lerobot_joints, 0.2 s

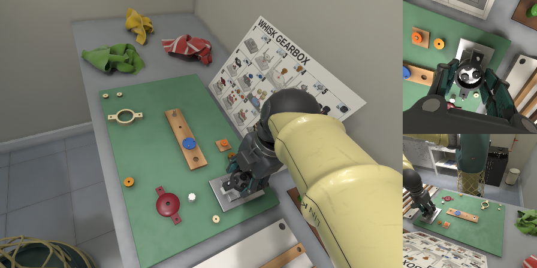R joints 120 48 47 99 110 70 59, 765 -327 907, -3 1 -100, -34 -94 0, 56. Torso joints 586. Base. Camera 498 -362 1361, 49 35 -80, 70 -71 12
{"j1.pos": 120.4, "j2.pos": 48.2, "j3.pos": 47.3, "j4.pos": 98.5, "j5.pos": 109.6, "j6.pos": 69.9, "j7.pos": 58.7, "grip.pos": 50, "t1.pos": 586.1, "forward.pos": 0.0, "left.pos": 0.0, "turn_left.pos": 0.0}

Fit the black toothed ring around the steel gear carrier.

{"j1.pos": 120.2, "j2.pos": 47.8, "j3.pos": 47.5, "j4.pos": 97.6, "j5.pos": 111.0, "j6.pos": 70.9, "j7.pos": 58.4, "grip.pos": 45, "t1.pos": 586.1, "forward.pos": 0.0, "left.pos": 0.0, "turn_left.pos": 0.0}
